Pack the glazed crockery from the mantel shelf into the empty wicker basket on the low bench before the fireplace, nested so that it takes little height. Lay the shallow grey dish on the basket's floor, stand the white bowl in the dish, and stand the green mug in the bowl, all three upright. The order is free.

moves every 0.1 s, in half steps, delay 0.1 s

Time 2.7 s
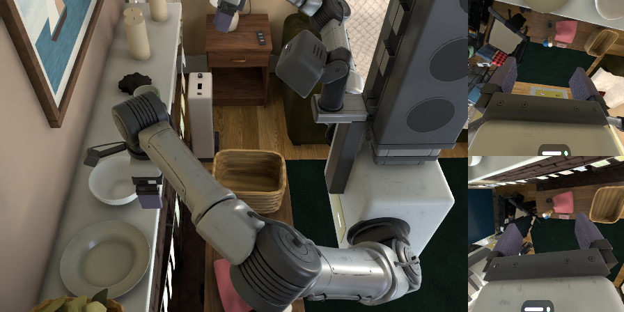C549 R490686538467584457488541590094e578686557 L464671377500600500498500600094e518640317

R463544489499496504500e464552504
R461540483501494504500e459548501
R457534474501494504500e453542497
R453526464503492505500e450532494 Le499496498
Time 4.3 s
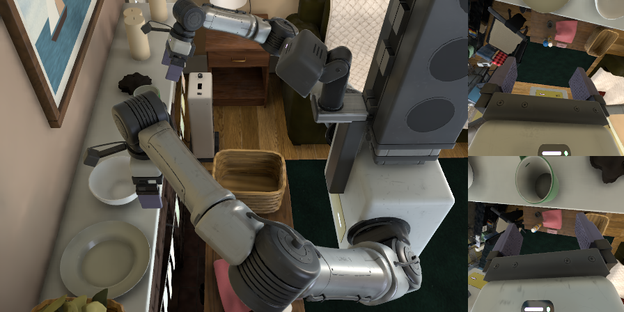C549 R452705508464589473476519595094e537699549 L464671377500600500498500600094e517640317

R470502470516504504500e471476483 Le504498501
R475500476514504503500e475480484
R476498480513504505500e477476484
R481502485511502505500e484480488
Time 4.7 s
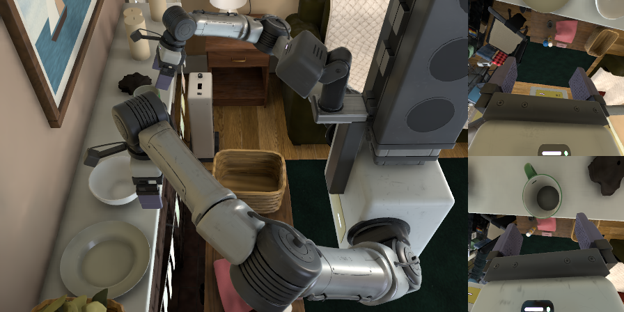C549 R446706502461591484479508597094e531694545 L464671377500600500498500600094e518639317

R487498487509502504500e490484491
R490496491506502501500
R494500492504502501500
R497500497
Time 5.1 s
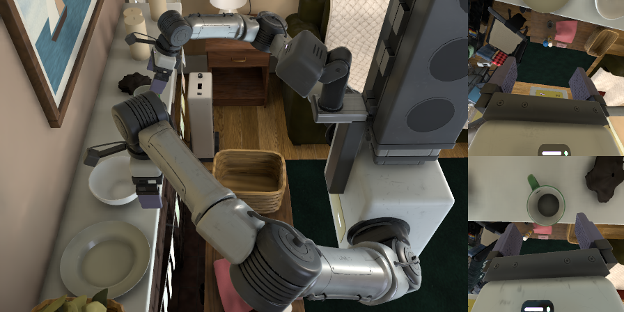C549 R442705499459591491480501598094e528691543 L464671377500600500498500600094e518639317

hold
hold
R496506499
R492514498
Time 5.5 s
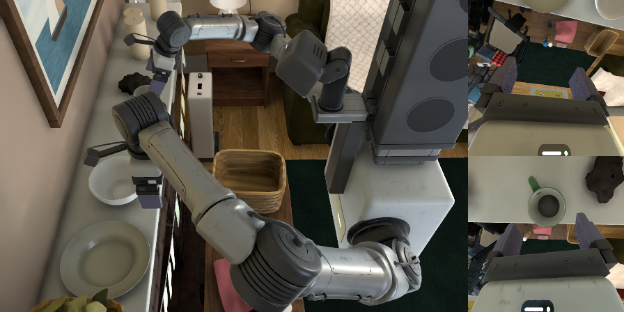C549 R442705499459591492481500598094e527691543 L464671377500600500498500600094e518639317

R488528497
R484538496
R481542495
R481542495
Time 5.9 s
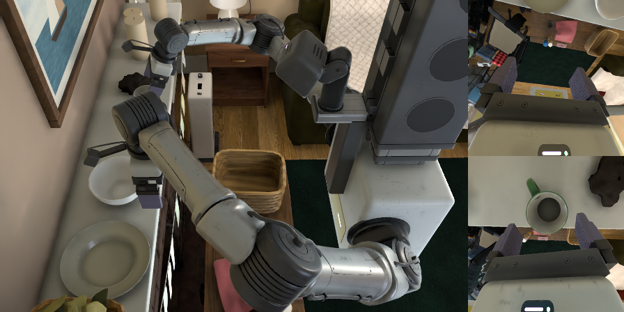C549 R439712498459591491481500598094e526693542 L464671377500600500498500600094e518639317

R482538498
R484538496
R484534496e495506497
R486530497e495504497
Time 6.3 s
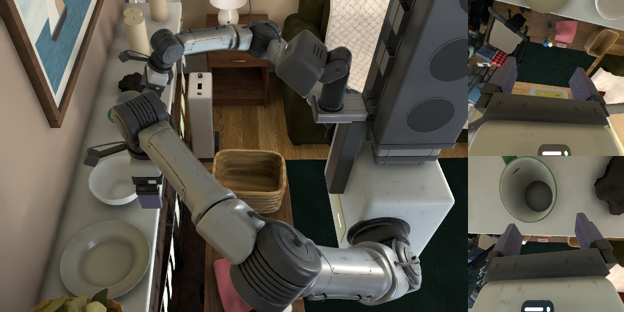C549 R436719498459591491481500598094e524696541 L464671377500600500498500600094e518639317

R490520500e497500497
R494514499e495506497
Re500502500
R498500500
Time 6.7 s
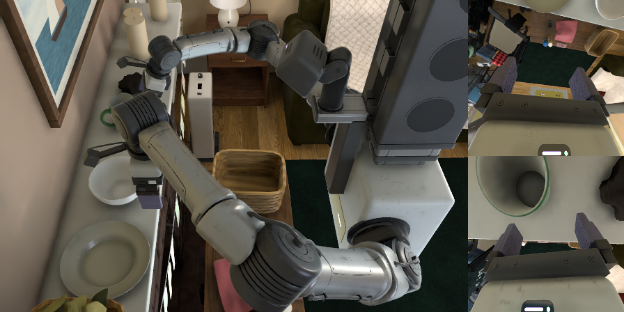C549 R434723497459591492481500598094e523696540 L464671377500600500498500600094e518640317

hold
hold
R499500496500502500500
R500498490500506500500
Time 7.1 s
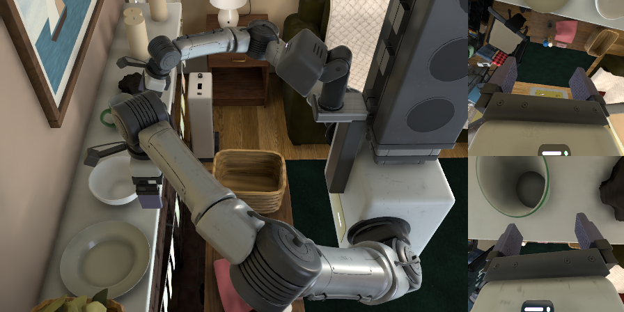C549 R434723497459591492481500598094e523696540 L464671377500600500498500600094e518639317

R499498477500512500500
R497496469500516500500
R490496465502518500500
R484496470500518500500
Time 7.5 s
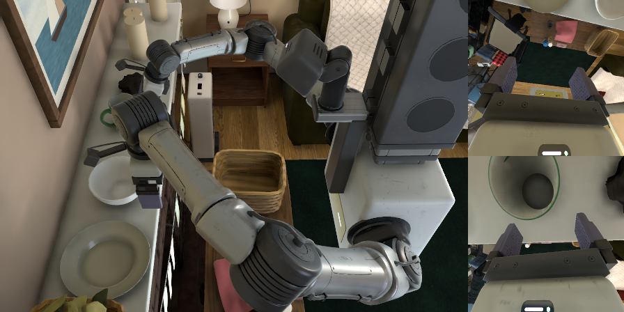C549 R433723492458591495490500599094e521696539 L464671377500600500498500600094e518639317

R474500478500514500500
R464502487
R456502496
R453502499
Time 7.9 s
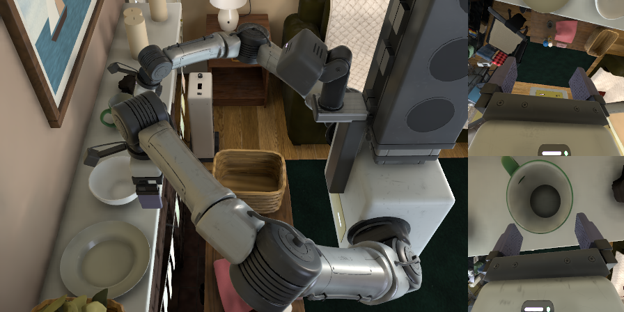C549 R427723488458591499497500600094e515695534 L464671377500600500498500600094e518639317

R455502500
R461502499
R471500499
R484500500
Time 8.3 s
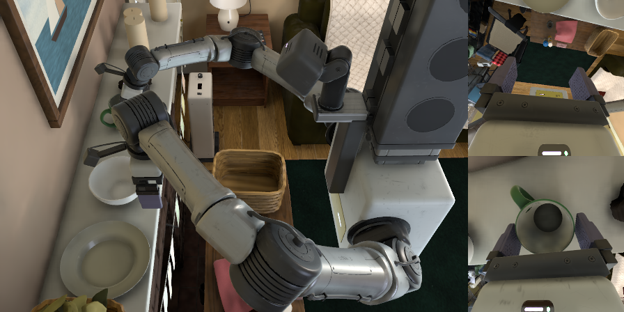C549 R419723488458591499497500600094e509695528 L464671377500600500498500600094e518639317

hold
R498500500
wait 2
R500500500500500500495
hold
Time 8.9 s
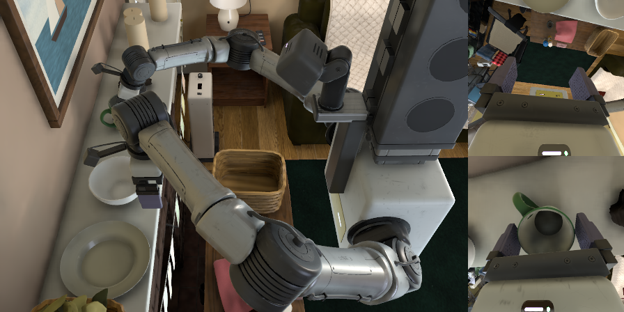C549 R417723488458591499497500600094e508695526 L464671377500600500498500600094e518639317

hold
R500500500500502500495
hold
R500500500500500500495
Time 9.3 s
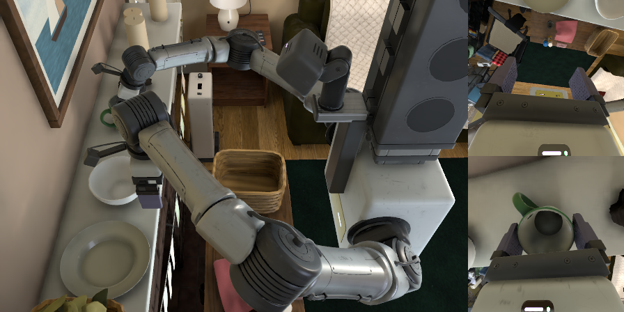C549 R417723488458591499498500600084e508695526 L464671377500600500498500600094e518639317

hold
R500500500500500500495
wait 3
R500494500
R500484498
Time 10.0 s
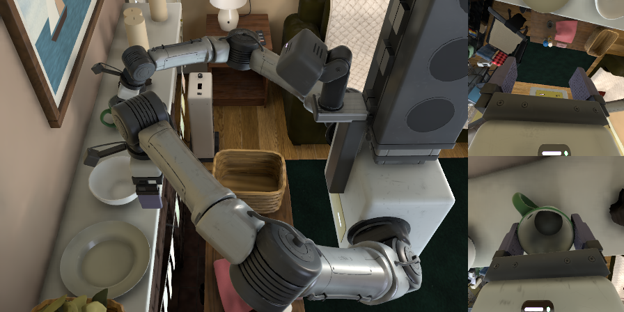C549 R417723488458591499498500600079e508695526 L464671377500600500498500600094e518639317

R502462490500502500500e497476493
R503438480500506502500
R505420460499512504500
R510420439499520504500
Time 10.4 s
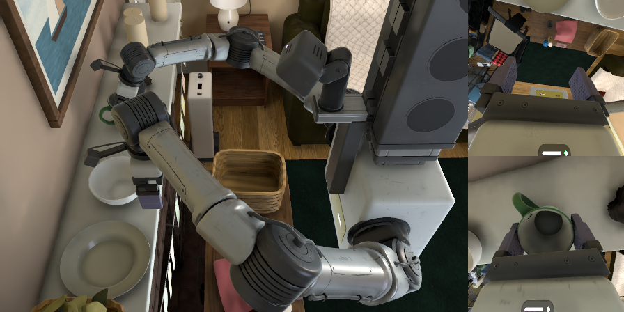C549 R418718486458591500500500600079e507692525 L464671377500600500498500600094e518640317

R510426420499524504500
R513442411499524504500
R515462401499524504500e473472449
R517480393499524506500e472474444
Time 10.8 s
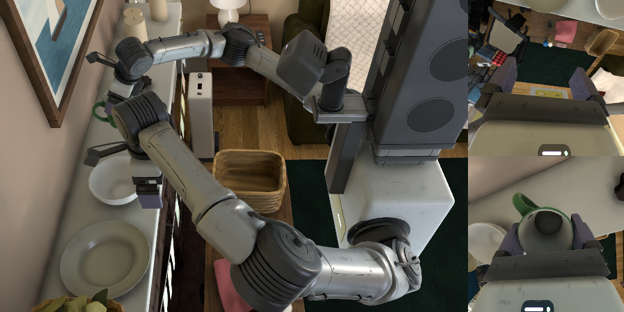C549 R420704472457590506515500599079e502685517 L464671377500600500498500600094e518640317

R515492391499522504500e468480435
R518496389499522504500e467484429
R518498389497522503500e467488422
R517498391499520504500e472486419
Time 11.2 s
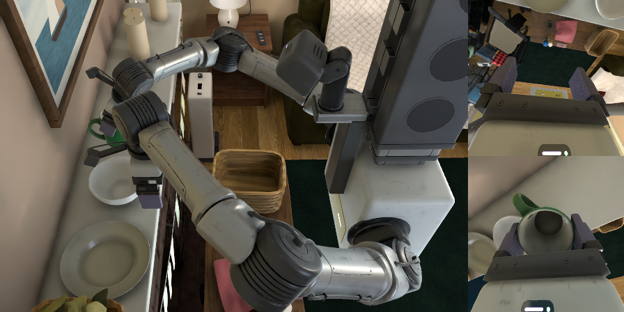C549 R423702450456589513531502595079e496680504 L464671377500600500498500600094e518639317

R516498397499520504500e474484416
R514496407499518504500
R510496432497512503500
R507496461500506502500
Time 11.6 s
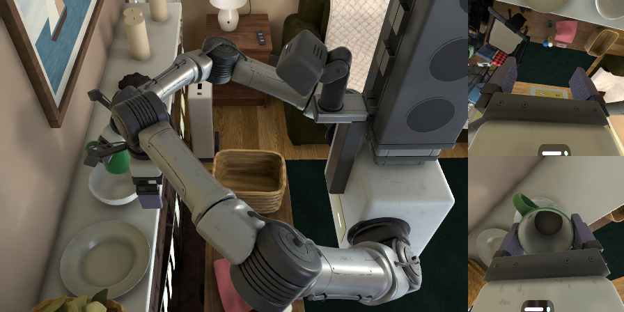C549 R427702429456588519545503589079e491678487 L464671377500600500498500600094e518639317

R504496484500504500500
hold
hold
hold
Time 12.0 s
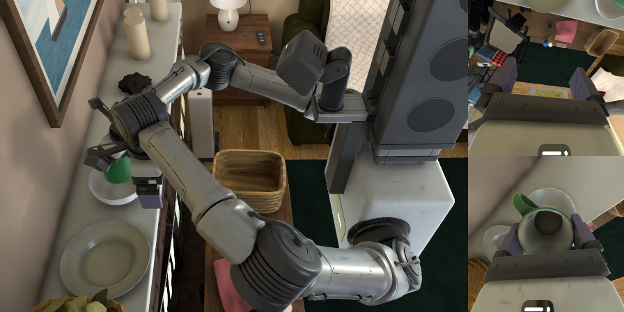C549 R428702423457588520548504588079e490678482 L464671377500600500498500600094e518639317

hold
R500502500
R500510500
R500524500
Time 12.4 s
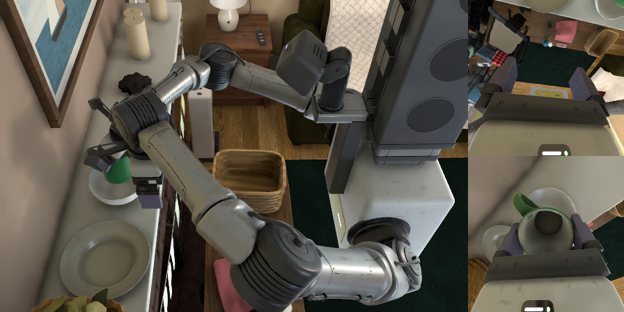C549 R428703423457588520548504588079e489678482 L464671377500600500498500600094e518639317

R500534502
R500544502
R500546500
R500544498e497516503
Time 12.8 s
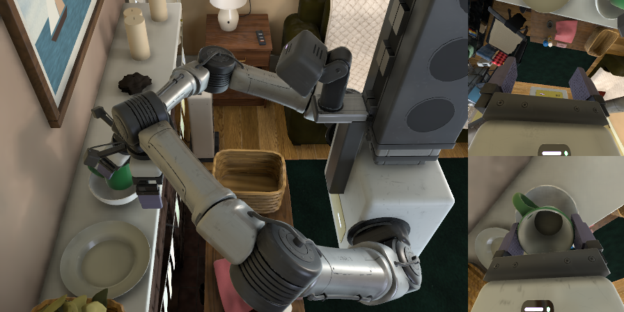C549 R428711424457588520548504588079e489682484 L464671377500600500498500600094e518639317

R500536498
R500528500
R500520500
R500510500
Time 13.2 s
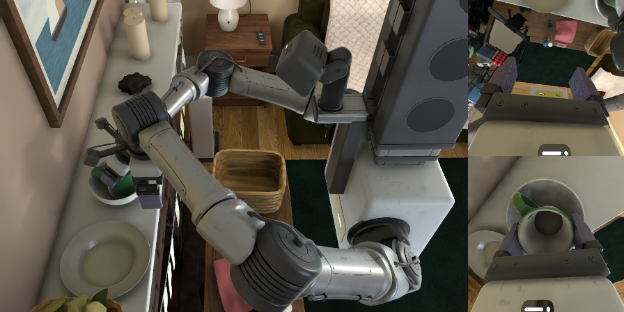C549 R428719423457588520548504588079e488686485 L464671377500600500498500600094e518640317

R498506500500500500515
R500506500
hold
hold
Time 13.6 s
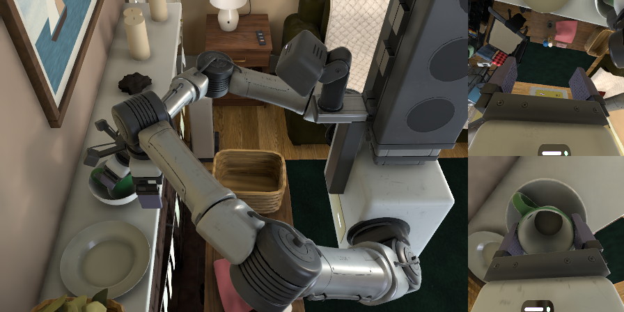C549 R427720423456588520548504588079e488687485 L464671377500600500498500600094e518640317

hold
hold
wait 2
R500496500 L500504500498502501460
R502492499 L502512499495506505460
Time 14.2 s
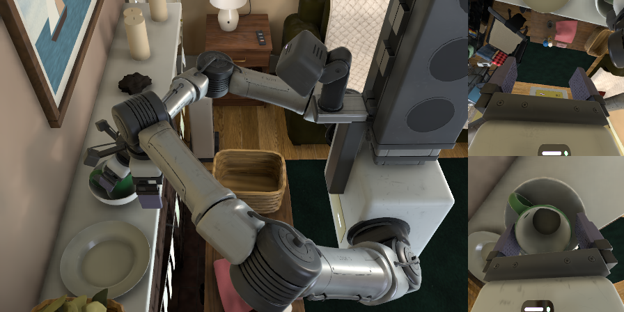C549 R427720423456588520548504588094e488687485 L464671377500600500498500600094e518640317

R504480499 L504524499489514510460
R505472497 L507536497483520512500
R505462497 L507544497478524515500
R507460497 L507548497477526517460
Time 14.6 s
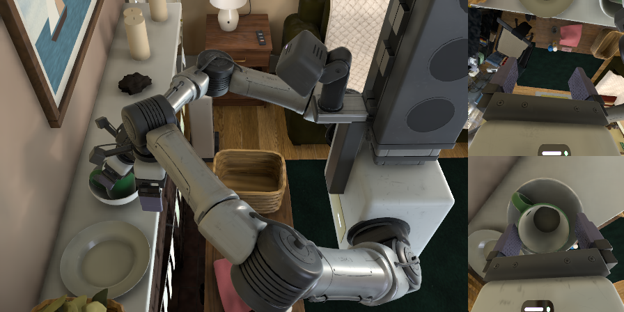C549 R428717423456588520548504588094e488685485 L465676377494600493506507600087e518640317

R507460497 L508550500477526519460e506494499
R507462497500500500460 L508550500475526519460e505492503
R508466500498500500460 L508548500475528519461e503492505
R509474504495500497460 L507548497476528517500e501496504
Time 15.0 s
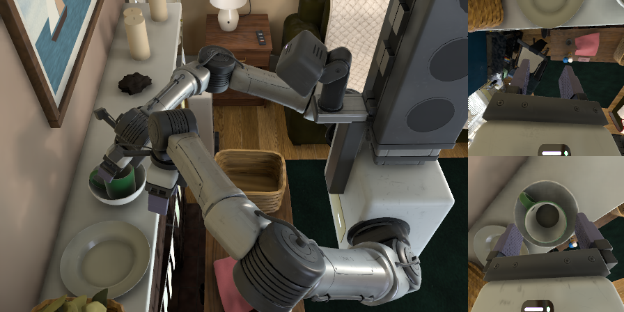C549 R429709423456588520548504588094e489681484 L466686376479595479522526594049e519639317

R509486512491498494460 L508550500477526517500
R508494518487498493460 L506548499477526519500
R509502523486498491460 L504546501477528519500
R509506523484498490460 L500544500476528517500
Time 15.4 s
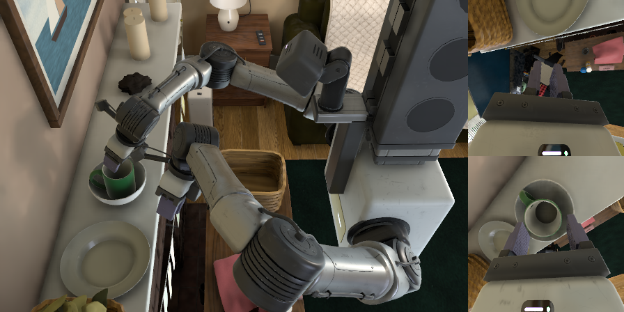C549 R431705425459590514547507588062e490681487 L468696376462587469534544583019e519638318

R509506525484496490500 L496542501476526517500
R509504525484496490500 L494540501475526519500
R509504523484498490500 L494538501477528519500
R511506523484498488500 L493538503477528519500e492500525
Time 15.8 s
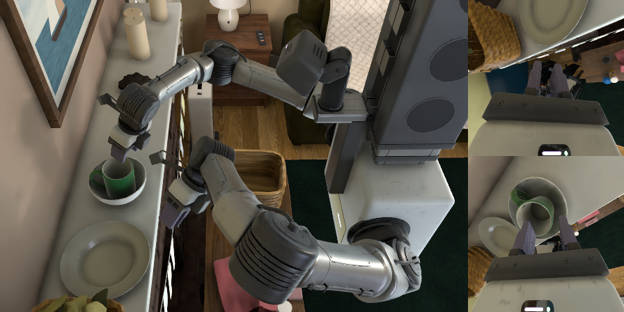C549 R433706429465594503546514588039e491684495 L467704376445575464542562566019e517639321

R511506523484496488500e511510533 L491536502477526517500e489500528
R509506525484496490500 L491536502475526519500
R509504525484498490500 L491538502475528519500
R509506523484498490500 L493540503475528519500
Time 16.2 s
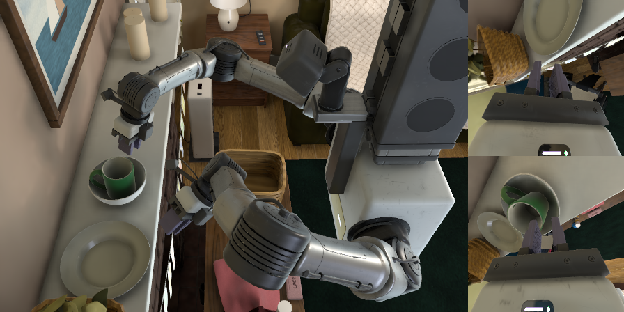C549 R435707434473596492545520587022e494686502 L465712376429561465543578546019e515639326

R509504525484496490500 L493538503477526517500e476522523
R511504523484496490500 L495536505477526517500e467538509
R509504523486498491500 L495534505477526517500e468540507
R508502518488498491500 L495530503480522516500
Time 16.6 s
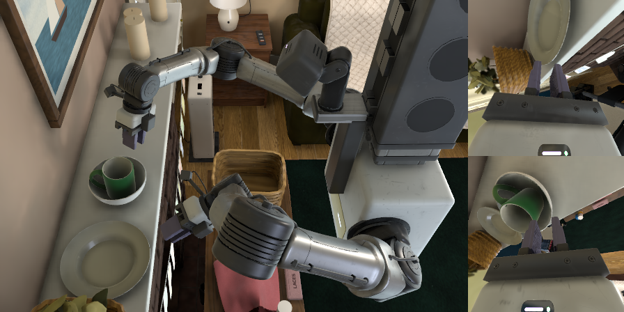C549 R437708439480596480545527585022e496690508 L464720377416545471539589523019e509644331

R505502514491498494500 L495522503485516511500
R504502509495498497500 L498514501492510506500
R501502504497500497500
L500502500498502501500
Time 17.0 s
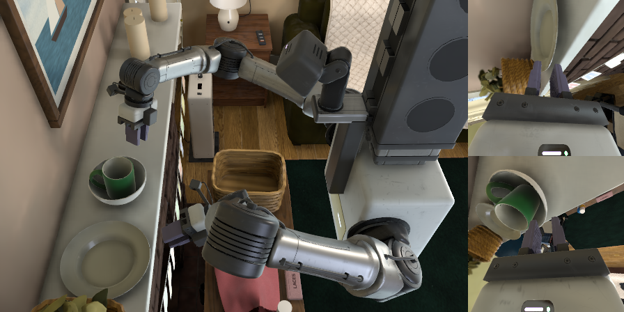C549 R438709442485595473545531584022e497693511 L463725378409535478534594509019e506648333

hold
hold
R499506498 L494504499
R496518493 L485510494
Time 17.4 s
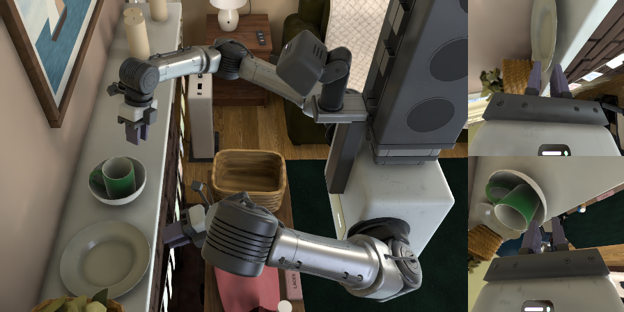C549 R438709442485595473546531583022e497693511 L463725378409534478533594508019e506648334

R493536488 L471522491e482530481
R489550485 L462528489e475548467
R489554485 L458528488e478546472
R491550486 L458522488
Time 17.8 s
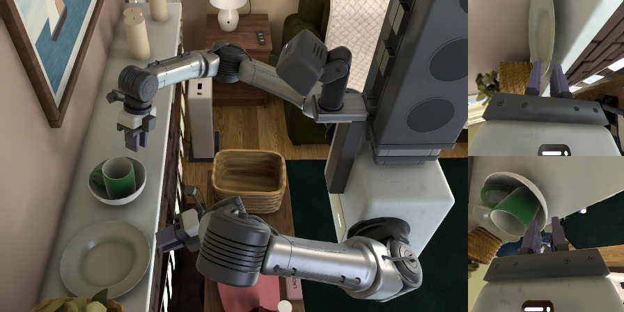C549 R437715440485595473546531583022e497696510 L458729376409534478533594508019e502653331

R493544488 L461518491
R493538488 L465516490e490528481
R494534490 L469512493e490534473
R494530490 L471510493e491530475
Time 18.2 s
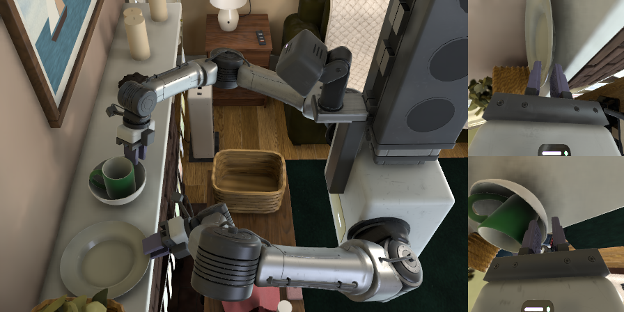C549 R435724438486595473546531583022e496700509 L450733374409534478533594508019e500659328

R497522495 L479506495
R499514496 L488504497
hold
hold
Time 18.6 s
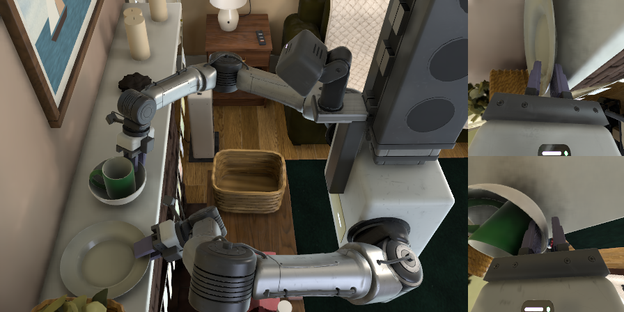C549 R435729436485595473546531583022e495703508 L445734373409534478533594508019e499663324

L500500500
hold
R500500502500500500478 L500500500500500500481
hold
R500500500
hold
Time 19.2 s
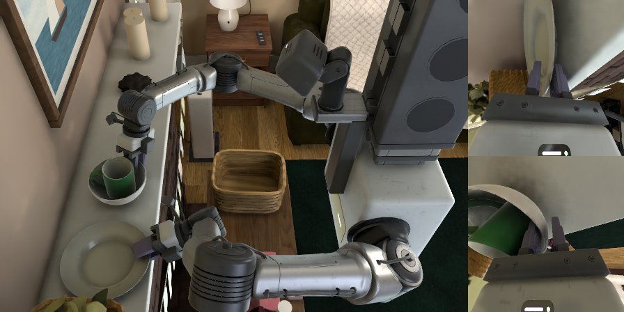C549 R435729436485595473546531583022e495703508 L445735373409534478533594508019e499663324

hold
hold
hold
hold
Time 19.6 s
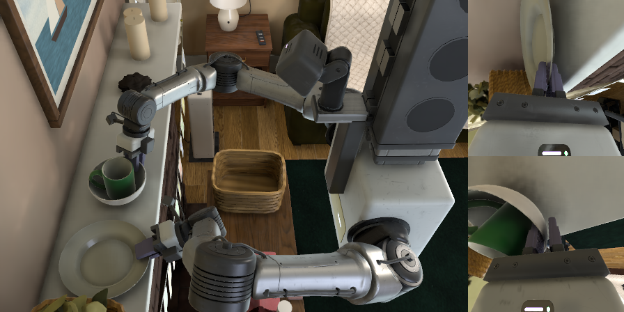C549 R435729436486595473546531583013e495703508 L445735373409534478534594508005e499663324

hold
R500496500 L500496500
R500492500 L500492500
R500484500 L500486500
R500476500 L498478500
R499468498 L498474500
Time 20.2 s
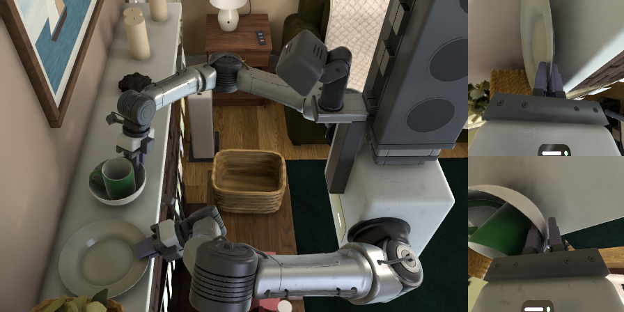C549 R435729436486596474546529584013e495702507 L445733373409535478534594508005e499662324

R497466497 L498476500
R498468500495500505500 L500482500
R498476501 L498488500
R498484501493500504500
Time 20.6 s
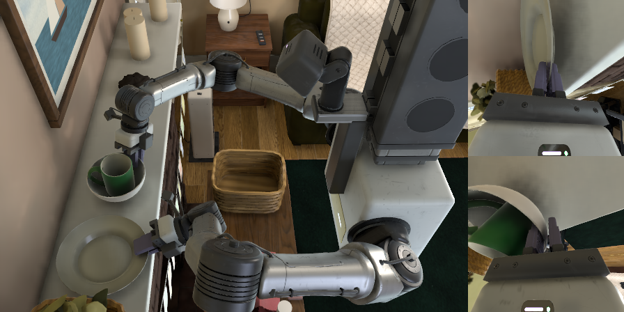C549 R435724436486596474546529584013e494700506 L445729373409534478534594508005e501659323

R498492500
hold
hold
hold
hold
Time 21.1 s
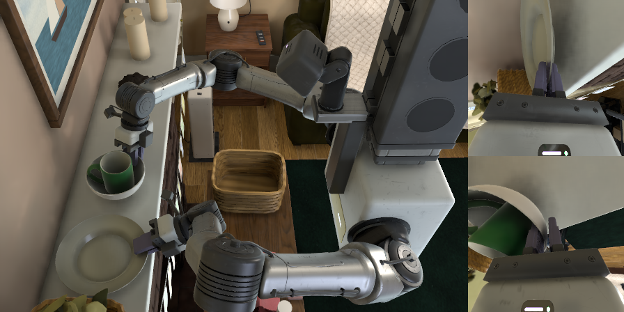C549 R435723436486595473546530584013e495700507 L445728373409534478534594508005e501659323

hold
R496492499
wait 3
R506490508495496503500 L507496504500496502500
R514488518495492503500 L516494510500490502500
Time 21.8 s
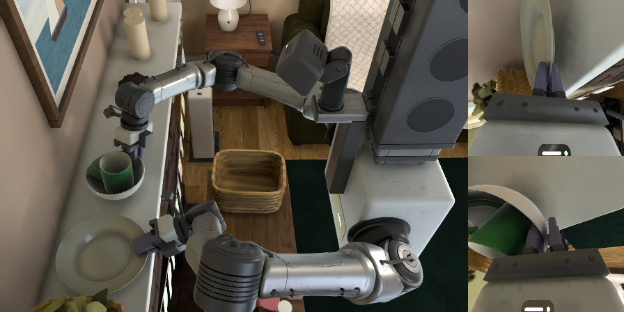C549 R434723436486595473546530584013e494700507 L445728373409535478534594508005e501659323

R531482536495484503500 L532488520500480500500
R545478554495478503500e532494557 L545484527500472500500
R554476566495472503500e542496567 L558484532500464500500
R557480573495470503500e548496569 L562486533502460500500
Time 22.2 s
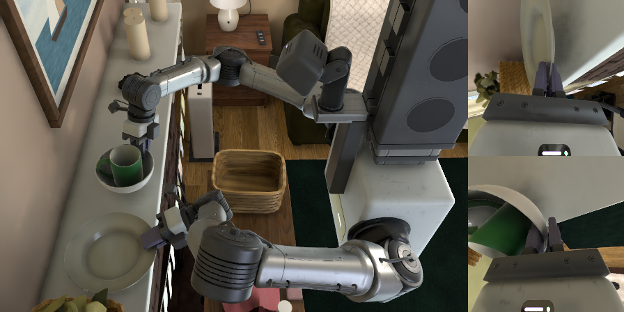C549 R440721442488595471536531588013e499700514 L451726376412535467533594512005e500658330

R557488573497470503500 L565490531500460498500e496500571
R553492572497470503500 L563494527500460498500e506486581
R548494569496470501500 L560496524500458500500e513472593
R544502568496470501500 L559502522500458500500e521470595
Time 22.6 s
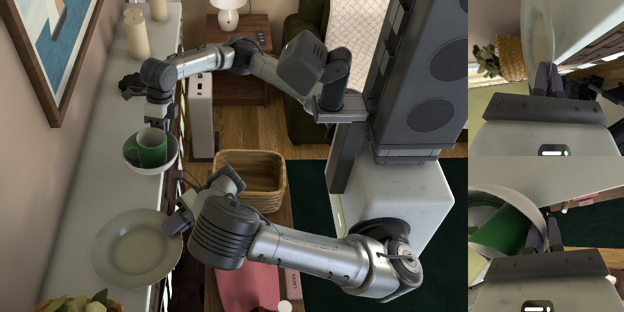C549 R452719457494595470516531594013e509700527 L464724382425536444529593522005e499657344

R543506563496470501500 L557504519500458500500e526472592
R541512561496472501500 L556510517502458500500e526478584
R536516556496472499500 L554512515502458500500e514496565
R534520555496472499500 L552516514502460499500e500514543
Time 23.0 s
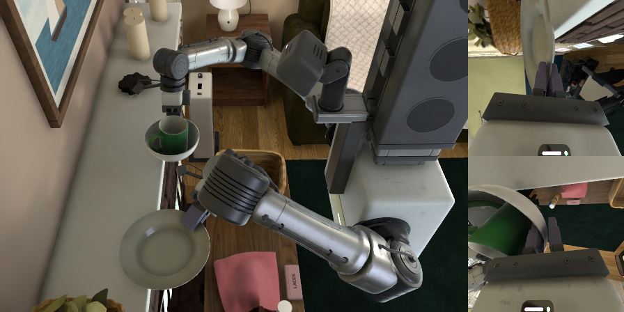C549 R461721470500595469496531595013e518702537 L476726386445537425522593530005e503652362

R531524550496472499500 L548520513505460497500e492524527
R530526546496474501500 L546520513507460497500
R527528541496474501500 L544522512509460498500
R528532537496474499500 L542526514509462498500
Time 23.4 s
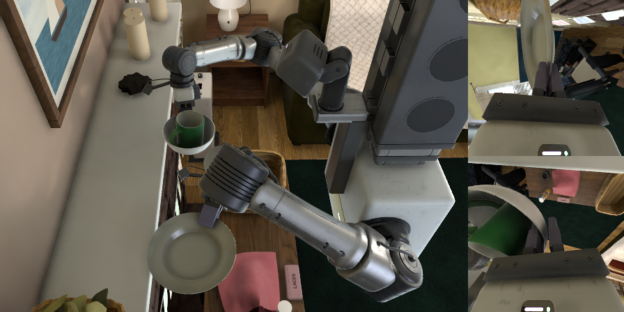C549 R468727480506595470477530592013e527704543 L487729389469541414514591539005e503655369

R527536535496474499500 L540528513509462498500
R524538530496474499500 L538530513508460500500
R523540526496474499500 L538534513510460500500
R522542521497474497500 L536536513510460500500e488526499
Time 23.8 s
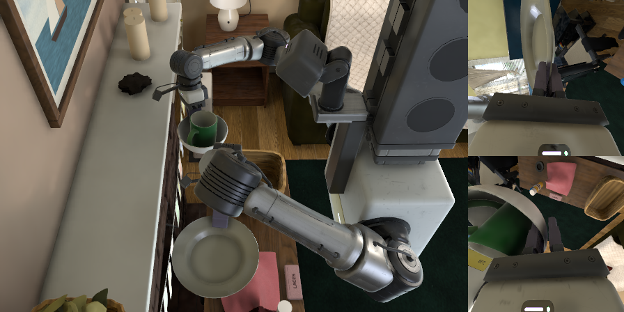C549 R473735488511595472459530586013e534707547 L495735392495547412503588547005e500661370

R522544520497474497500 L534538512512462501500e488526497
R519546515497474497500 L532542514510462502500
R518548512497476497500 L531544516510462502500e479542485
R519550508497476497500 L529546515509460504500
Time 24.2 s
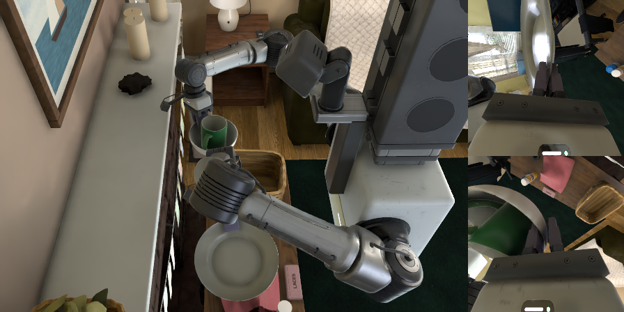C549 R478745492516596475443530577013e537710549 L503743395518554418488584553005e497667369

R517552506497474497500 L529548517511460505500
R516554502497474497500 L527550517509462504500
R515556499495474497500 L526552519509462504500
R515556495497474497500 L526554520509462506500
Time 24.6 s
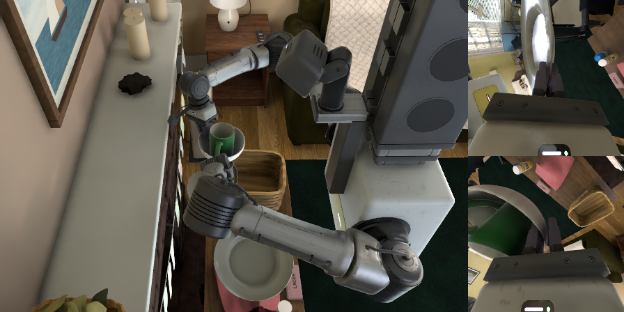C549 R481757493520596479430529566013e539713549 L509753398538561430470580553005e493675366

R514556493497474497500 L524554520509460506500
R512556493497474497500 L524554520508460508500e484552472
R512556493497474495500e482518488 L522556521508462508500e484556470
R511556490497474495500e480518487 L523556524508462508500e489548479
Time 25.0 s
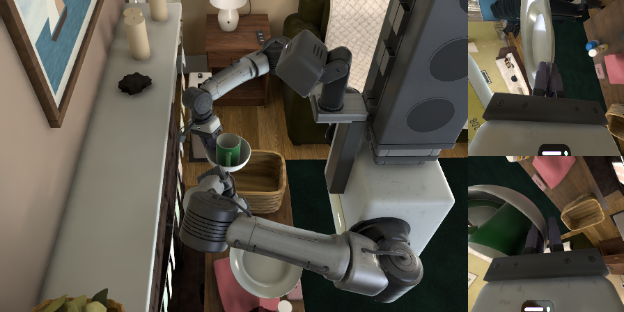C549 R484770492523596483419529551013e539717548 L514765402552567447452575547005e490684362

R509556490499474496500e479522485 L521556523506460508500e491538486
R508558492499474498500e479526483 L523556524506460510500e493532488
R508558492497474495500e479526483 L521556523506462510500e494530492
R508556494497474495500 L522554521506462510500
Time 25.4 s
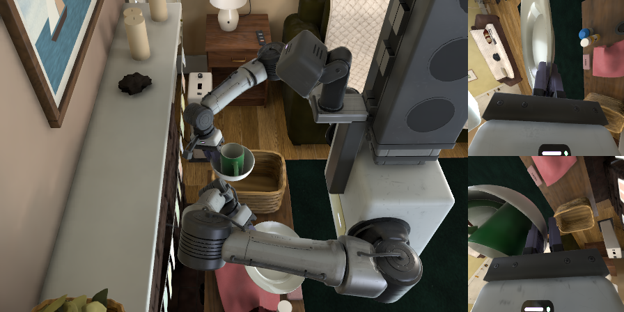C549 R486783490526596488411528535013e536721546 L519776407560573466436569535005e488692358

R505552497499472496500 L522552521504462511500
R504552499499472496500 L522548521502462511500
R502548500499474496500 L520544519502464509500
R501542502499476496500 L517538514502468509500
